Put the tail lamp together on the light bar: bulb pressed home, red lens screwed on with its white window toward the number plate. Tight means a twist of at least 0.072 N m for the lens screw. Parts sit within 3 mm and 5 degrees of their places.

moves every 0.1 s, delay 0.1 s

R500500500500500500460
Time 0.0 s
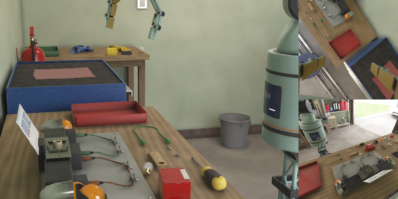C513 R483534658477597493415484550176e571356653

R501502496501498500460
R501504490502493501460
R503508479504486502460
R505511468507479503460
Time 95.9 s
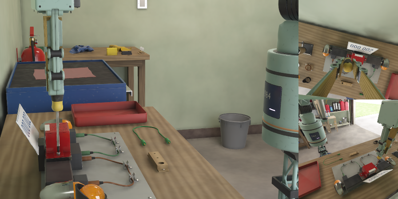C513 R446548496500600500470500595032e531413561

R499504500500535500500
R499504500500541500500
R499504500499542500500
R500504501499542501500
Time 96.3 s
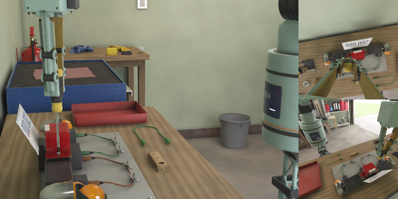C513 R446549496500600500524500597032e531413561

R500504501500542501500
R500504500500542500500
R499504500500542500500
R500504501500542501500
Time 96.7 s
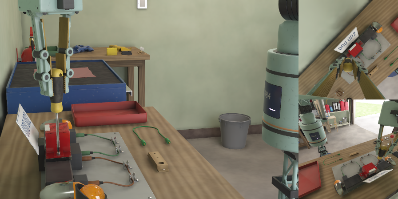C513 R446549497500600500575500566032e531413561

R500504501500542501500
R500504501500542501500
R500504501500542500500
R500504501500542500500
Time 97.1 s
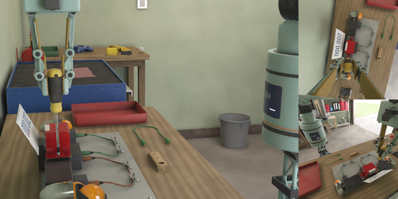C513 R446549497500600500599500511032e531413561

R500504501500542501500
R501504500500543501500
R501504500501542500500
R500504500501542500500
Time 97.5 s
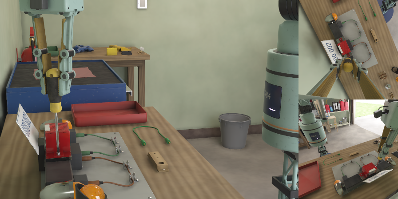C513 R446549497500600500587500451032e531413561

R500504500500542500500
R501504501500542501500
R501504501500542500500
R500504500501542500500
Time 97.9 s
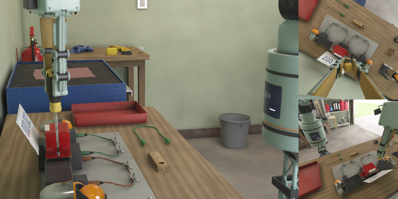C513 R447549497500600500544500410032e531412561

R500504500501542500500
R501504500501543500500
R501504500500542500500
R500504500500542499500
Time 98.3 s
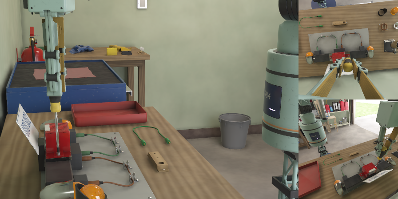C513 R447549497500600499484499401032e531412561

R500504499500542499500
R500504499501542499500
R501504499500542500500
R500504499500542500500
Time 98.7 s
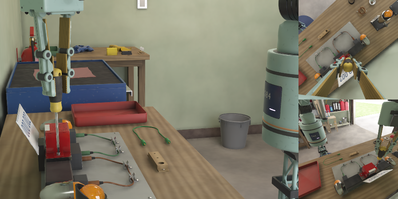C513 R447549496500600500430500428032e531413561

R500504500500542499500
R500504500500535499500
R500504500500519499500
R501504500500506500500
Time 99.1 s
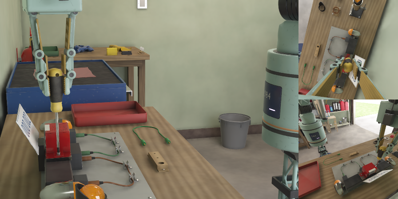C513 R447549496500600499406500467032e531413561

hold
hold
R500500500
R500496500500497499500
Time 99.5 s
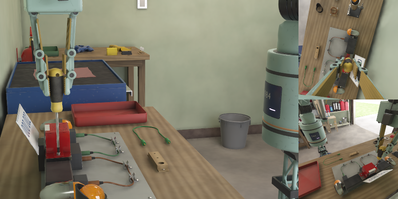C513 R447549496500600500405500468032e531412561

R500495500500483500500
R500496501500468500500
R500499501500461500500
R500500501500459500500
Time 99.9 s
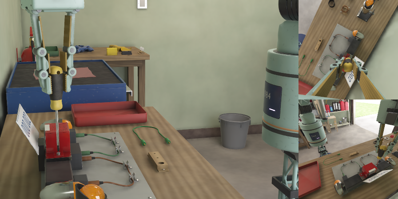C513 R447547497500600500425500434032e531412561

R500500501500459500500
R500500501501459500500
R500499500501459500500
R500499500500459500500
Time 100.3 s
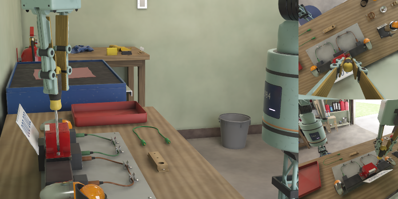C513 R447547497500600500477500403032e531412561

R500500501500459500500
R499500501500459500500
R499500500500459500500
R500500500500459500500
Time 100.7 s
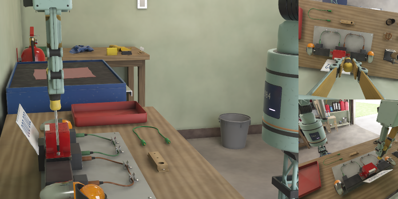C513 R446547497500600500537500407032e531412561

R500500500500459500500
R499500500500459500500
R499499500501459500500
R499500500500459500500
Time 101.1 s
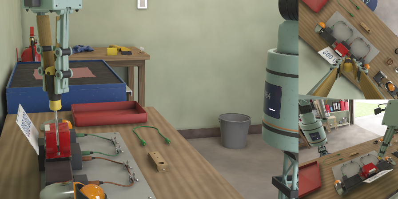C513 R446547497500600501584500445032e531412561

R500500500500459500500
R499500500500459500500
R499499499500459500500
R499499499500459500500
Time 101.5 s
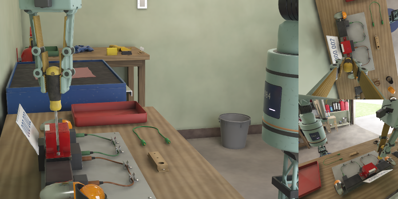C513 R446547497500600501600500503032e531413561

R500500500500459501500
R500500500500459501500
R500500499500458500500
R500500499500458500500
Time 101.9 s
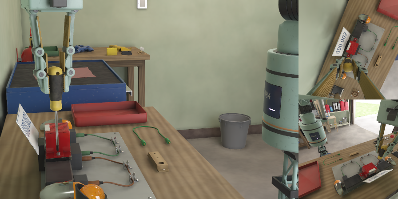C513 R446547497499600500580501560032e531412561

R500500499500459500500
R500499500500459500500
R500499500500459500500
R500500499500459500500
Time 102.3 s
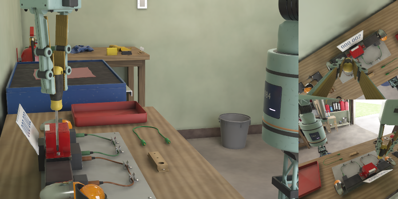C513 R446547496499600500531500595032e531412561

R501500499500459500500
R501500499500459500500
R500502500500464500500
R500505500500479500500
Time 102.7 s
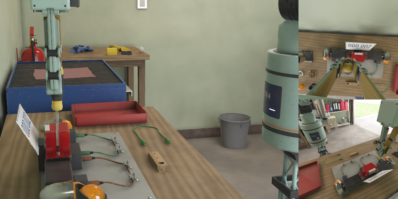C513 R446548496499600500473500596032e531412561

R500508500500498500500
R500506500500520500500
R500504500500535500500
R499504500500541500500
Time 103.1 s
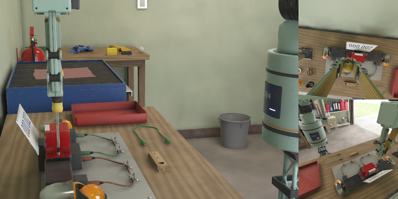C513 R446549496499600500494500600032e531413561

R499504500499542500500
R500504501499542500500
R500504501499542501500
R500504500500542501500
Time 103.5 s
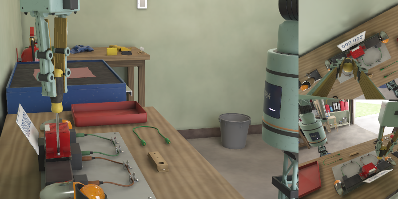C513 R446549497500600500552500586032e531413561

R500504500500542500500
R499505501500543500500
R500505501499542501500
R500505501500542501500
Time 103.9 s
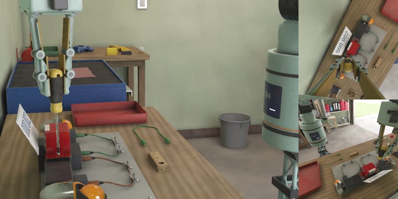C513 R446549497500600500592500540032e531413561

R500505500500542501500
R500505501500542500500
R500505501500543501500
R501505501500542501500
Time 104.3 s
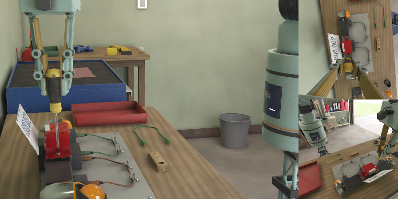C513 R446549497500600500598500480032e531413561

R501505500500542501500
R501505501500542500500
R500505500500542500500
R500505500501542500500
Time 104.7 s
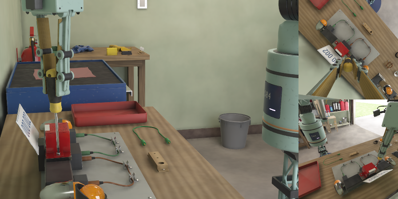C513 R446549497500600500569499428032e531413561

R500505500501542500500
R501505500501542500500
R501505501500543500500
R501505500500543500500
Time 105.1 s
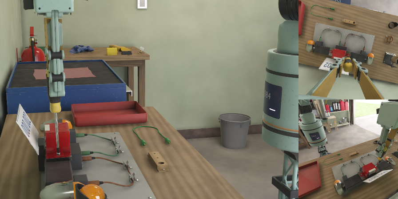C513 R447549497500600500515500401032e531413561

R501505500500542500500
R500505499501542499500
R500505499501542499500
R500505500500542500500
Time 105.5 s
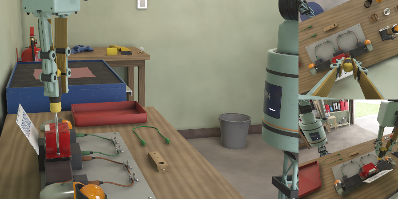C513 R447549496500600500455500411032e531413561

R501505500500542500500
R500505500500542500500
R500505499500542499500
R500505500500535499500
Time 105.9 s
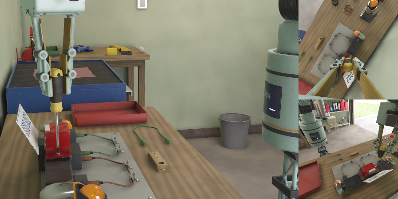C513 R447549496500600500412500452032e531413561

R501505500500519500500
hold
hold
hold
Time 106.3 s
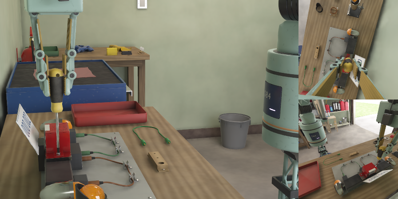C513 R447549496500600500405500467032e531413561

R500500501
R500496500500498499500
R500495500500484499500
R500497501500468500500
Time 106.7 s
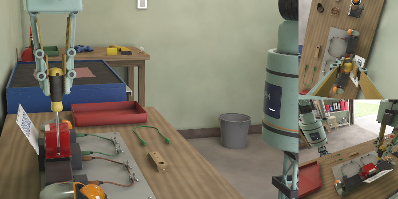C513 R447548496501600500409500459032e531412561

R500499501500460500500
R500500501500459500500
R500500501500459500500
R500500501500459500500
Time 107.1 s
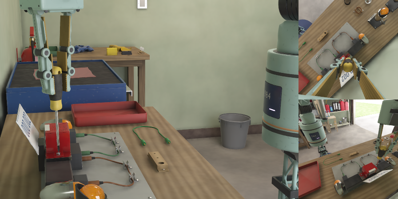C513 R447548497501600500448500414032e531412561

R500499501500459500500
R500499500501459500500
R500500500501459500500
R499500500500459500500
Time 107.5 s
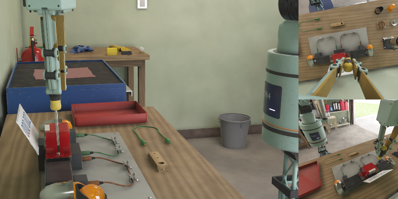C513 R447547497501600501507501400032e531412561

R499500501500459500500
R499500501500459500500
R500500500500459500500
R499500500500458500500
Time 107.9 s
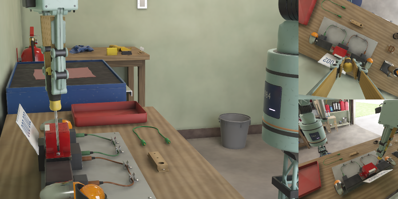C513 R446548497500600501563500422032e531413561

R499500500500458500500
R499500500500459500500
R500500500500459500500
R500499499500459500500
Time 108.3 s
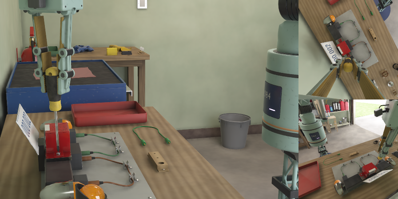C513 R446548497500600501596500473032e531413561

R499499499500459500500
R499500500500459500500
R500500500500459500500
R500500499500459500500
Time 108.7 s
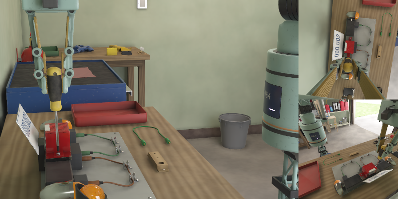C513 R446548497500600501594500533032e531413561

R500499499500459500500
R500500499500459500500
R500500500500459500500
R500500500499459500500
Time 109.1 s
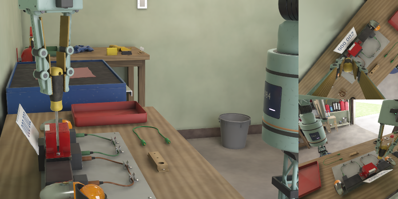C513 R446548496500600501558500581032e531413561

R500500499500459500500
R500499499500459500500
R501499499500459500500
R501500500500459500500
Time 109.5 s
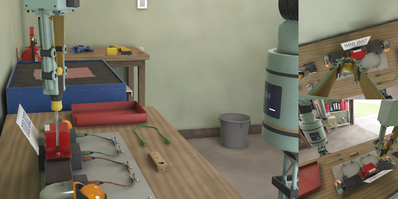C513 R446548496500600500501500600032e531412561

R501501500500464500500
R500506500500479500500
R500508500500498500500
R499506500500520500500
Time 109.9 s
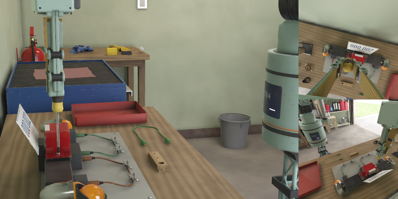C513 R446549496500600500470500595032e531413561

R499505500500535500500
R499505500500541500500
R500505501499542501500
R500505501499542501500
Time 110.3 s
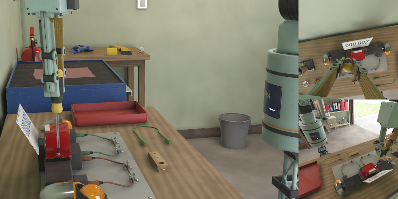C513 R446549496500600500524500597032e531413561

R499505500500542500500
R499505500500542500500
R500505500500543501500
R501505501500543501500
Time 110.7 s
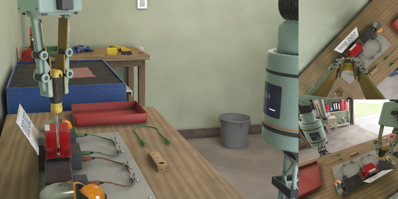C513 R446549497500600500575500566032e531413561

R499505500500542500500
R499505501500542500500
R500505501500542501500
R501505501500542501500
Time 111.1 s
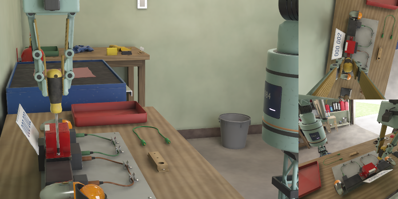C513 R446549497500600500599500510032e531413561

R500505500500542500500
R500505501500542501500
R500505501500542500500
R500505500501543500500
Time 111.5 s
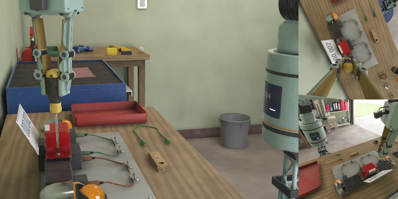C513 R446549497500600500588500452032e530413561

R501505500501543500500
R501505500501542501500
R501505501500542501500
R501505501500542500500
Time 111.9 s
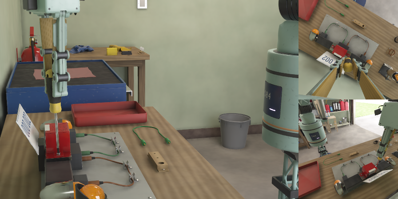C513 R447549497500600500544500410032e531413561

R500505500500542499500
R500505500501542499500
R500505499501543499500
R501505500501543500500
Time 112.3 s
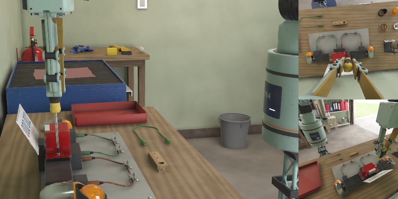C513 R446549497501600500484500401032e531413561

R501505500500542500500
R501505500500542500500
R500505499500542499500
R500505499500542499500
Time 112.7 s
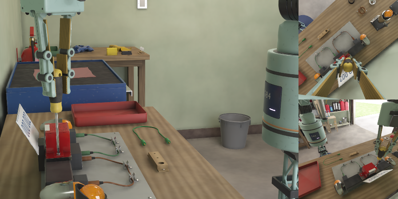C513 R447549497500600500430500428032e531413561

R500505499500542499500
R501505500500535500500
R500505500500519499500
R500505500
